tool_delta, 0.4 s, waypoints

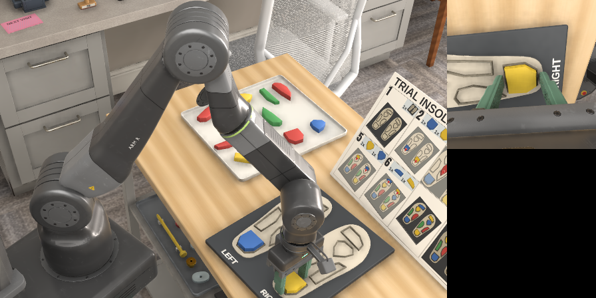R 150 1066 759, 0 100 0, -79 0 -61, 55. Base. Camera 1102, 1 68 74, 100 -1 0

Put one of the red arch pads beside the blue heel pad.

R499499492500500500499 B500500500
